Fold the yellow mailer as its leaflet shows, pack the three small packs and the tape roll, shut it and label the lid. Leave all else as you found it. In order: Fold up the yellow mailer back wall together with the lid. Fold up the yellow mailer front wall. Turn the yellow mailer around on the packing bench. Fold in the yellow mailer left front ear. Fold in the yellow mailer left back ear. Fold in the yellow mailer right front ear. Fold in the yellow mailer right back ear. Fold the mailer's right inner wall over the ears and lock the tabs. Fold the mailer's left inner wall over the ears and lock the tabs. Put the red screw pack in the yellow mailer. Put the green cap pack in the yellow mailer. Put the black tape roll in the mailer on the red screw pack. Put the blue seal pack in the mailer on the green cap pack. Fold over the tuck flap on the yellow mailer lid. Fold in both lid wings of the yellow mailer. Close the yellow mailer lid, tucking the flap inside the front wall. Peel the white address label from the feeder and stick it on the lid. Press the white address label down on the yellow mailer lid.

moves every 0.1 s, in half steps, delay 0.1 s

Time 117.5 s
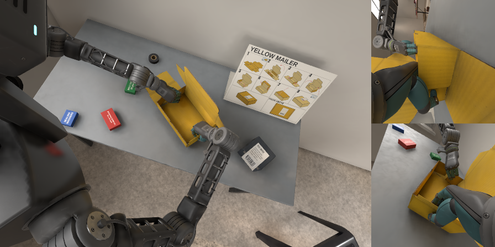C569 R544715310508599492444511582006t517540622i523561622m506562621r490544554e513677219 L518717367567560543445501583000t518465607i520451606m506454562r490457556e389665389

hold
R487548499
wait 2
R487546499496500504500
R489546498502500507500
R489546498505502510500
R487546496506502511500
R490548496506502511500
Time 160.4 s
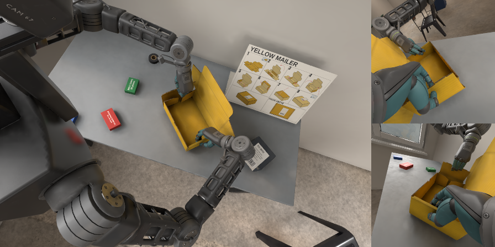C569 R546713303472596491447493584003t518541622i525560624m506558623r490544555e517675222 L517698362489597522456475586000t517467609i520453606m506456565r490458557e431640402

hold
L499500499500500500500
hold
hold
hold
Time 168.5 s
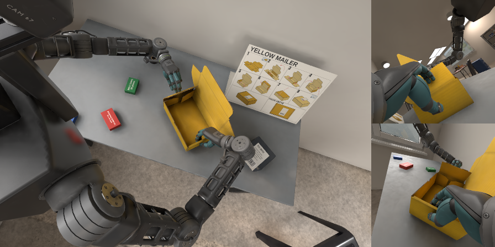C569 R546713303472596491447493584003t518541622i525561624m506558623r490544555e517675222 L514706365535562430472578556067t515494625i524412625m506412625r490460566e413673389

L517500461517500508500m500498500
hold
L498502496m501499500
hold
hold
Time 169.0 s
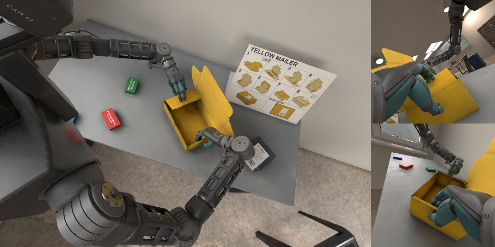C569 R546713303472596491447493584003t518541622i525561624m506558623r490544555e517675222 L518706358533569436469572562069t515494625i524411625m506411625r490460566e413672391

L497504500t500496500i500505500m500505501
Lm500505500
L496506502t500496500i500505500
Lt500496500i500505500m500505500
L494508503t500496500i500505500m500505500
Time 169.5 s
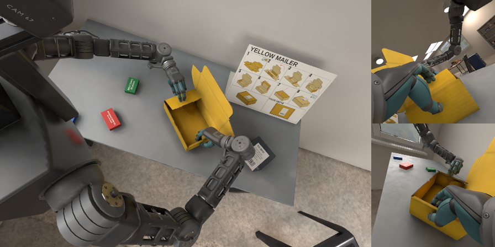C569 R546713303472596491447493584003t518541622i525561624m506558623r490544555e517675222 L517707359533569436469572562062t515491625i524415625m507412625r490460566e413672391

Lm500505500
Lm500505500
L497504503m500505500
Lm500505500
Lt500497500m500502500
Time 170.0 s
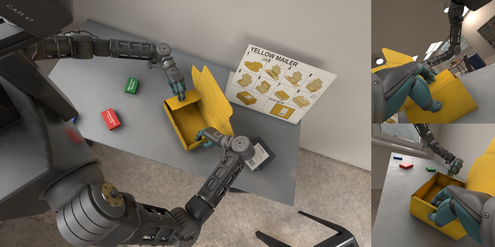C569 R546713303472596491447493584003t518541622i525561624m506558623r490544555e517675222 L517707359532569435469572562056t515487625i524418625m507415626r490460566e413672391

L497506500503500503500t500489499i499506500m499506499r500500498
L498510496514500508500t502475495i499513498m499513497r500500497
L501514493527500514500t502471493i499516498m499517497
L504512490536500517500t502482495i499511498m500510498r500500497
L506510484536500517500t501487497i500509499m500507499r500500497
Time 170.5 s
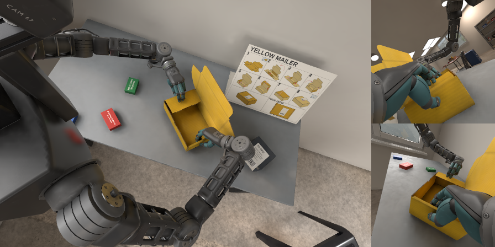C569 R546713303472596491447492584003t518541622i525560624m506558623r490544555e517675222 L517710359527579445464561570032t515473623i523427625m506426624r490460563e413668394

L508510483535500516500t500495500i500504500m500501501
L506510481532502516500t499502501i500500501m500497502r500499498
L504510484520502511500m500495502
Lm500498500r500499499
L498508493501500501500i500499500r500499499
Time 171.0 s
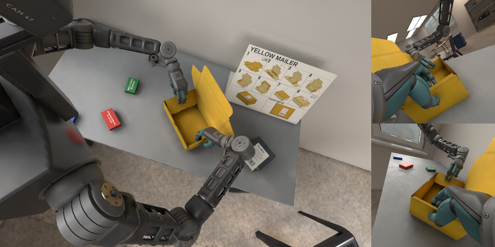C569 R546713303472596491447493584003t518541622i525560624m506558623r490544555e517675222 L518711358517593466459537583034t515476623i523428625m506425625r490459560e416663397

Lt499500500
Lt499501500i500498500m500499500
Lt499500500r500501501
L500508494509500505500t500495500i500501500m500501500r500501502e507486507
L500510494520500511500m500501500
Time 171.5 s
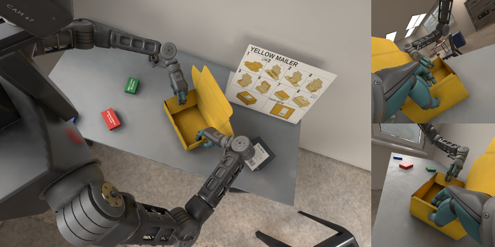C569 R546713303472596491447493584003t518541622i525560624m506558623r490544555e517675222 L518711358516593467458537583038t514478624i523426625m506425624r490458560e416662398

L500508494526500513500i500503500
L500510492529500513500t501495499i500503500m500502500r500500501
L500510494529500513500t501495499i500503500
L498508496527500514500i500503500m500502500
L496506502529500516500t500494499i500503500m500502500
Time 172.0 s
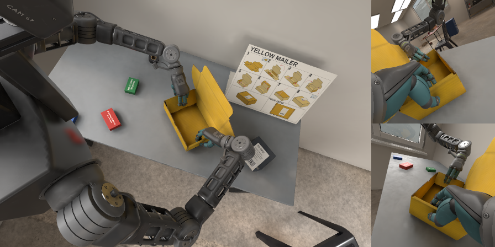C569 R546713303472596491447493584003t518541622i525560624m506558623r490544555e517675222 L518713358505599490455511589031t515474623i523429625m506427624r490459562e422655400

L495506506529500516500t500493499i500503500m500503500r500500499
L493504507520500511500i500504499r500499497
Lt501498500
Lt500501501i500503500r500499497
Li500502500r500500499
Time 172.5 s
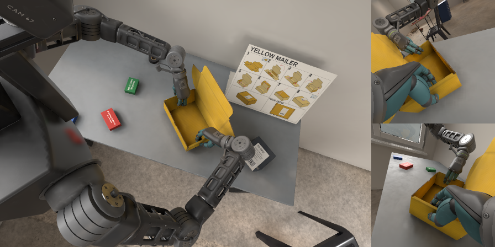C569 R546713303472596491447493584003t518541622i525561624m506558623r490544555e517675222 L517714359496600506455493589024t515469623i524431625m506430625r490458558e426651400

Lt500501500r500501501
L496502502497502497500t501498500i500503500m500502500r500501503
L494502503493500496500t501497500i500505500m500503500r500501503
L493502505494500497500t500497500r500500503
Lt500497499i500505499m500503499r500500502
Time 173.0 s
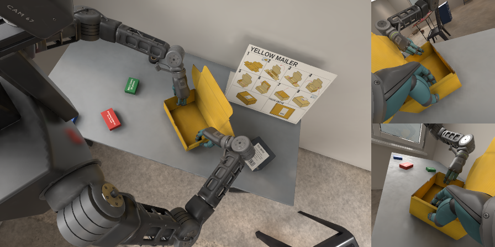C569 R546713303472596491447493584003t518541622i525561624m506558623r490544555e517675222 L517714360498600503455496589022t515468624i524432626m506431625r490459561e424652400

Lt500497499i499506499m500503499
R497500500500500500500 L497500500
Lt500497500m500503500
Lt500495499i500506499
R500502500 Lt500493498m500503499
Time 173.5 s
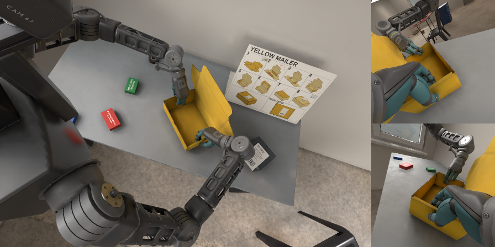C569 R545712303472596491447492584003t518541622i525561624m506559624r490544555e517675222 L517714360498600503455496589019t515467623i523433626m506433625r490459562e424652400

Lt501491497i500507498m500505498r500500499
Lt501490497i499508498
R499508499499498501500 L499502501494498497500m500505499
R497514497 L499502504491498495500t501489497i499509498m500505499
R497514497499498501500t502530483 L497502506490498493500t501487496
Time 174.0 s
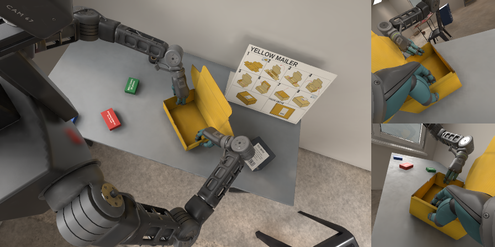C569 R545713303472596491446492584003t518541622i525561624m506559624r490544555e517675222 L517714360500600500454500589016t516466623i524434626m506434625r490459562e423653401

R497514497499498501500 L497504503491500495500t501486496i499510497m500506498r500500499
L497504503494500497500t501486495i498511496m500508497
L499502501496500499500t501485495i498512496m499509497
hold
Lt501484494i498513496m499510496r500500499
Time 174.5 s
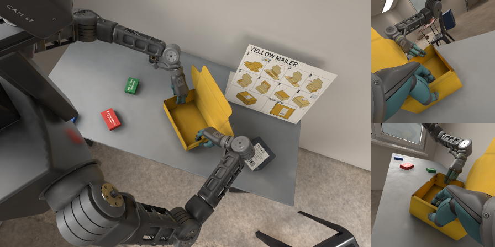C569 R545713303472596492446491584003t518542622i525561624m506558624r490544555e517675222 L517714360503600495454506589014t516464623i524435625m506435625r490459561e421654401

Lt501483493
L499502501t501482493i498514496
Lt502481493m500511496
hold
Lt502479492i498515495m500512495r500499499
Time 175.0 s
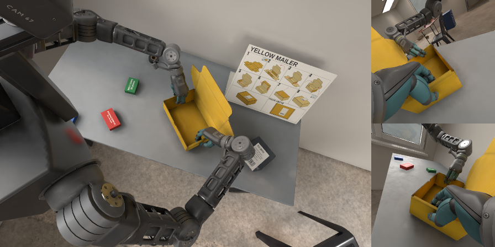C569 R545713303472596492446491584003t518542622i525561624m506559624r490544555e517675222 L517714360503600495454506589013t516463623i524435626m506435625r490459560e421654401

L499502501499500499500
Lt502478490i497516494m499513494
L497502500
Lt502476490i497517494m499514494r500500499
hold
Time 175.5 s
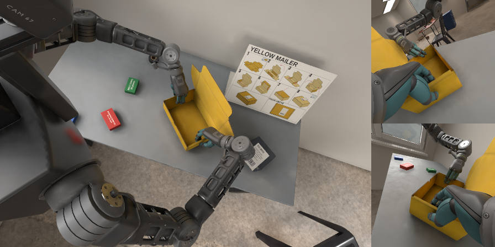C569 R545713303472596492446491584003t518542622i525561624m506559624r490544555e517675222 L516714360503600494454507589012t516463622i524435625m506435625r490458559e420655401

L499502501t503475488i498518493m499515493
hold
Lt503473487i497519493m499516492r500500499
hold
Lt503472486i496520492m499517492r500499499
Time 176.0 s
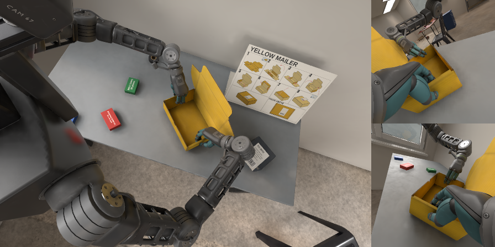C569 R545713303472596492446491584003t518542622i525561624m506559624r490544555e517675222 L516714360503600494454507589011t516462622i524436625m507435625r490458557e420655401

L499502499504500504500
L500502497510500507500t504470485i497521492m498518491
L500502497513500507500
L500504497514500505500t504469483i498522491m499519491r500500499
L500504497514500508500
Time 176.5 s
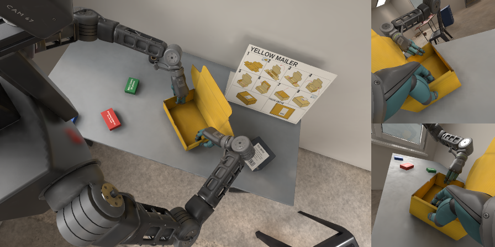C569 R545713303472596492446491584003t518542622i525561624m506558624r490544555e517675222 L516714360499600502454498589010t515462622i523437625m505437624r490457557e423652401

L501506496514500508500
L501506496514500508500
L501506496516500506500
L501506496514500508500t505467483i497519493m500516492
Rt501529484i496485494 L501508496516500509500
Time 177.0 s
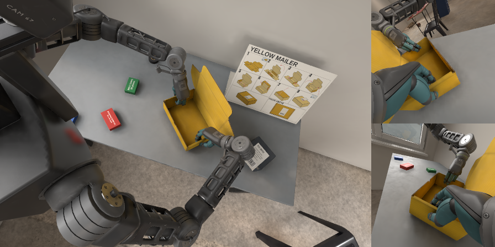C569 R545713303472596492446491584003t518542622i525561624m506558624r490544555e517675222 L517714360493599515455484588009t516463623i524439625m506438624r490457556e428649399

L500508494516500509500
L498508496516500506500
Lt503466481i496517493
L497508497
L497508497503502503500
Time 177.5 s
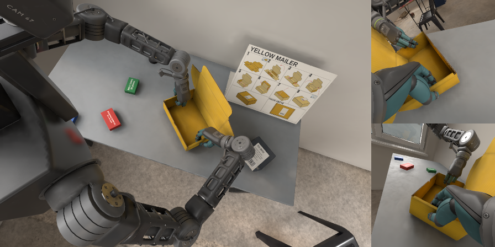C569 R545713303472596492446491584003t518542622i524561624m506558624r490544555e517675222 L517715360488596524455474586009t516463623i523440625m506439623r490457556e431647398

hold
L499508499501500501500
hold
hold
L499510499501500501500
L499512499503500503500
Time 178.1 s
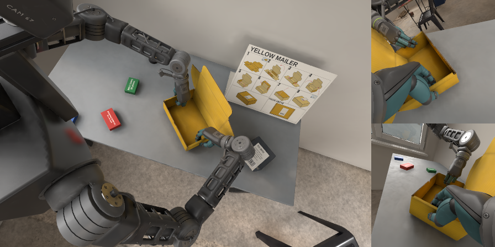C569 R545713303472596492446491584003t518542622i524561624m506558624r490544555e517675222 L517715360488596524456473585008t516463622i523440624m506439623r490457556e432647398

L497514500506500503500
L497516500506500503500m499513494
L497518503506500503500
L497520503507500504500
L496520504
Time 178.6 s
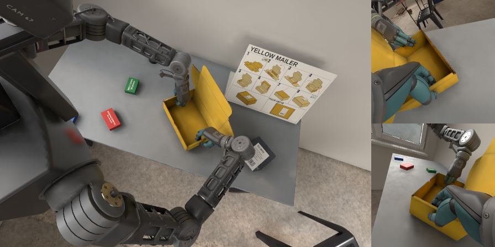C569 R545713303472596492446491584003t518542622i524561624m506558624r490544555e517675222 L516715360486595528456469584006t515462622i522441624m506440623r490457556e433647397

L496522504506500503500
hold
hold
L496522504503500503500
hold
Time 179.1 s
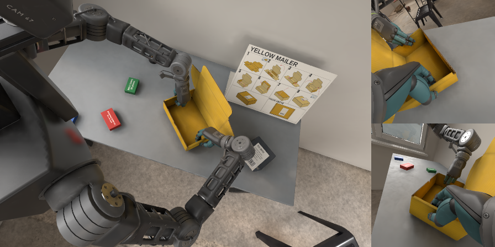C569 R545713303472596492446491584003t518542622i524561624m506558624r490544555e517675222 L516715361485594530457467584005t515461622i522441624m506440622r490457556e433646397

hold
L495520506493500496500e489506506
L496520507483500492500
L495520509477500490500
L495518506477500490500
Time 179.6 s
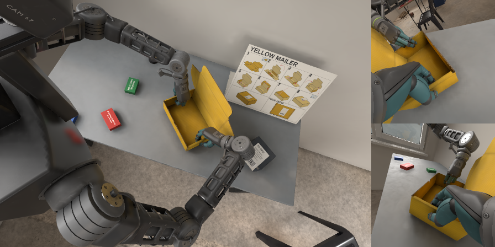C569 R545713303472596492446491584003t518542622i524561624m506558624r490544555e517675222 L516716361490598519455478587004t515460621i522441624m506441622r490457556e430648399

L495518506478500488500
L495520506478500488500
L495520506475498488500
Rt500529484 L495522509474498490500
L495524509476496491500t505468483m499511494
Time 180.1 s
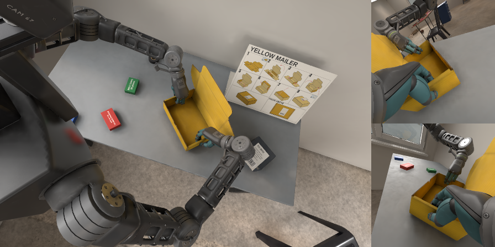C569 R545713303472596492446491584003t518542622i524561624m506558624r490544555e517675222 L516715360501600501456500590004t516461622i522443624m506443622r489455557e422653401

L493526507477496492500r500501499
L493528507476496494500
L492530509476496494500r500501499
L492532509476494494500t504467482
L492534509474494495500r500501499
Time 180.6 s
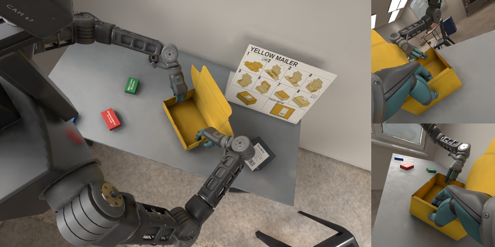C569 R545713303472596492446491584003t518542622i524561624m506559624r490544555e517675222 L517715361511598485458518589003t517462622i522443624m505443622r489454559e417658400

L492536509474494495500
L493538507476496497500r500501499
L493540505482496499500i499514493r501501499
Lr501502499
L494542500493494507500
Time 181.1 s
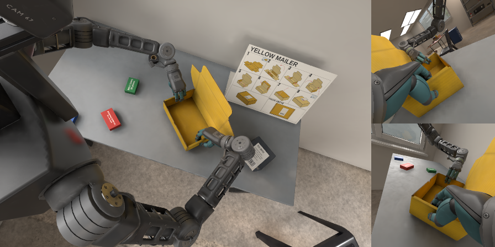C569 R545713303472596492446491584003t518542622i524561624m506558624r490544555e517675222 L516715361518595473460532586003t517460621i523442624m505442623r489452562e414663398

L496544499t503469483r500502499
L496544499498496511500e512504492
L496544499501496514500
L496544499503496514500
L497544497505496515500
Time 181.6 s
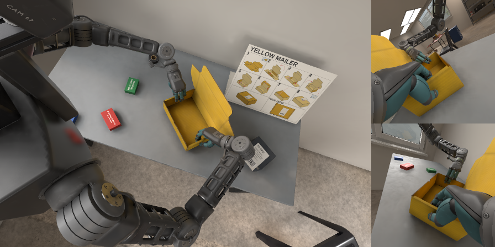C569 R545713303472596492446491584003t518541622i524561624m506558624r490544555e517675222 L516715361518595476459529586003t517460621i524442624m505442623r488453562e414661400

L497544497505496515500
L497544497505496515500
L497544497505496515500
L497542497505498515500
hold
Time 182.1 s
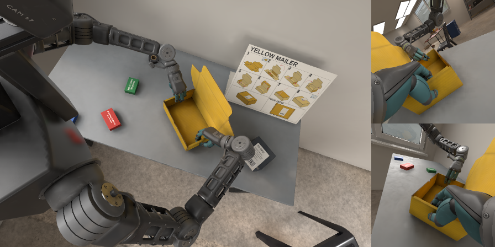C569 R545713303472596492446491584003t518541622i524561624m506558624r490544555e517675222 L516715361514598483457521588003t517459620i524441624m505441623r489453561e416659400

hold
L496544499
hold
hold
R500500497500500500500
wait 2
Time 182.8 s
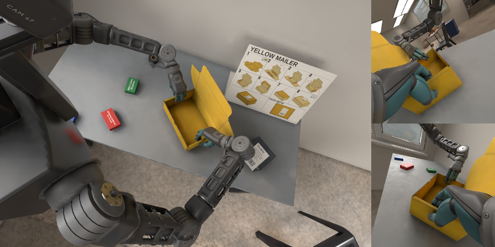C569 R545712303472596492446491584003t517541622i524561624m506558624r490544555e517675222 L516715361513598484458520588003t517459620i524441624m505441623r489453561e416659400

hold
R500500497500500500500
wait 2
Rt500528485
R500502497t500521490i498489496m499487493 L496542499498496511500t502479490i497511495m500509495
R500508497497500500500t500506498i500497499m500496498 L496534499499496513500t500494498i499503499m500503499r500501500
R500512497496500502500t500499500i500501500m500501500 L496524496500496511500t500501500i500499500m500499500r500500501
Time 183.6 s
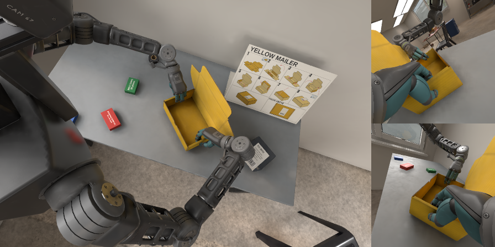C569 R545713303472596492446491584004t517541622i524561624m506559624r490544555e517675222 L516715361512598485457519588004t517460621i523441624m505440623r489453560e416658401

R497508497t500497500i500503500m500503500 L496516496500498511500t500503500i501497500m500497500r500500501
R497504497t499493500i500505500m500505500r500500501 L496506496500498511500t500506500i501495500m500495500r500500501
R498498496t498483501i500514501m500513501r500497504 L496498496502498510500t499515502i500488500m500488500r501503503
R497492497500500500500t498483501i500510501m500511501r500497508 L497486494503500508500t498515503i500491501m501491501r501505505
R497476497505504491500t499489501i500503501m500506501 L498458496503500506500r501505505
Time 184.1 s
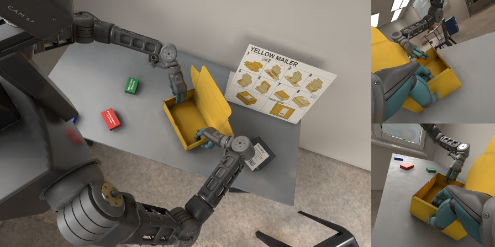C569 R545712303472596491446492584032t516526623i524573625m506571625r490541559e517675222 L516714361507599488455514588029t516473623i524430625m506430624r489457563e418657401

R497460500513508482500t499496501r500499507 L503434497503500503500m501499501r501503503
R499452499516510480500i500498500 L503424500504500501500t500502501
R496452499516510480500 L500434497503500503500e506464517
R496454499516512480500 L500460500
R497458500515510481500 L500486500501500501500
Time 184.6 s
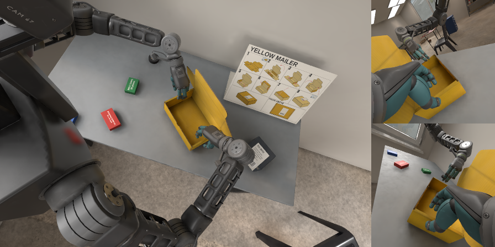C569 R545700303489599506452489587035t515522624i524572625m506572625r490540566e513674211 L516698361505599490454511588035t515479624i524429625m506428625r490459566e419649405

R499476499509506487500 Li500499500
R499492499
hold
hold
hold
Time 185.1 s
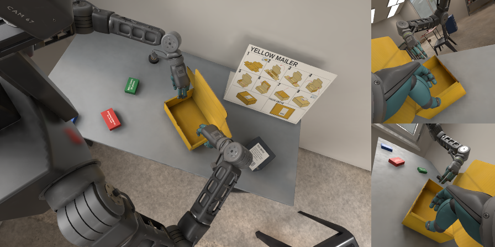C569 R545697303495599510454489588035t515522624i524572625m506572625r490540566e512674209 L516698361505599491454510588035t515479624i524428625m506428625r490459566e419649405

R500502500
L501502499
hold
hold
R503500497501498499500 L494502497500504500500t500501500i500499500m500498500
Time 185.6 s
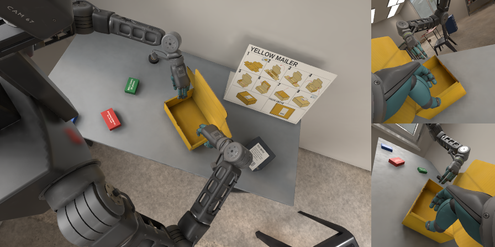C569 R545697303495599510454489588035t515522624i524572625m506572625r490540566e512674209 L516698360505599491454510588035t515479624i524428625m506428625r490459566e419649405

R517490488508490483500 L458510486501524499500t500513500i500487500m500486500
R530480476516480465500 L418518471504544498500t500523500i500477500m500476500
R537474469521474457500 L397522462506556497500
R538474467527474457500 L394522459504558496500
R540476469528474458500 L397520462504558496500e468502511
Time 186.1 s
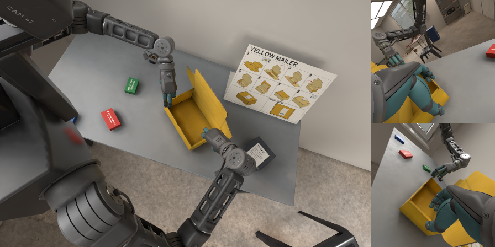C569 R553692298519595526437492577035t515522624i524572625m506572625r490540566e510671202 L497702353505600492490508599080t515500625i524405625m507405625r490459566e412651407

R540476469530474459500 L397520462504560496500e472500510
R540476469531472461500 L395520463504560496500e472502507
R543478469534472463500 L394522462504558496500e473504505
R544478467535474465500 L397522462503558494500e475504504
R544478467537474466500 L397522462501558496500e478506504
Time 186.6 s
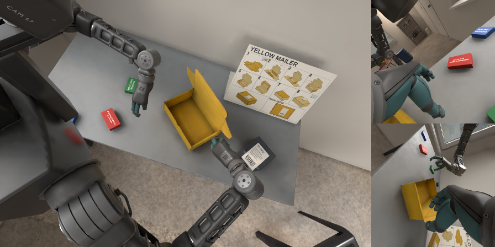C569 R565684291538572558418497558035t515522624i524572625m506572625r490540566e503673197 L470707343506600493542503591082t515502624i524405625m507404625r490459566e404652409

R545478469538474467500 L395520463501558496500
R543482471537476472500 L395520463500558494500
R526488483525484482500 L397520464500558494500
R510496495 L404520466498554496500
L440512477500534497500
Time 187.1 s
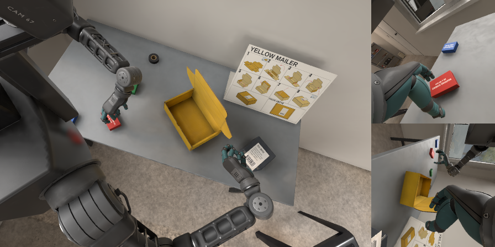C569 R573679286538546580410501543035t515522624i524572625m506572625r490540566e502677200 L443712333507599490581500558082t515502624i524405625m507404625r490459566e399654409

R500500500500500500500 L478504491
hold
hold
L500500500
hold
L501512501t500488500i500512500m500512500
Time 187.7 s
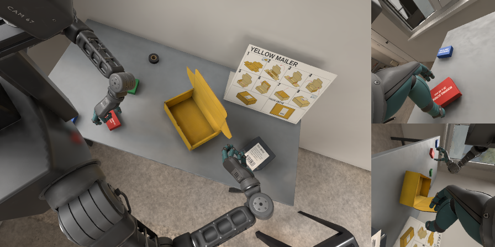C569 R573679286538546580410501543035t515522624i524572625m506572625r490540566e502677200 L440713332507599490584500554082t515502624i524405625m507404625r490459566e398655408

L502534504
L500546503500502500500t500489500i500511500m500512500
L500544500t500490500i500512500m500512500
L500532500500500500500t500490500i500512500m500512500
L501516501t500495500i499499500m500498500
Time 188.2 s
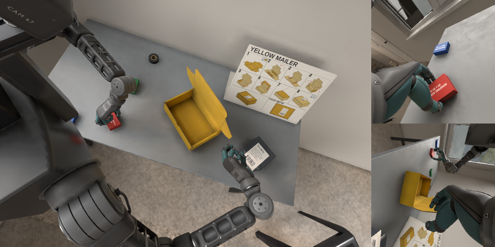C569 R572679286538546580410501543035t515522624i524572625m506572625r490540566e502677200 L440721332507599490585500553053t515488625i524420626m507420625r490459566e398658407

Li499500500m500500499r500500499
Lt501488499i499504499m500504499r500500497
Lt502484498i499509499m499509498
Lr500500497
L500492500t502482498i499510499m500510499r500500497
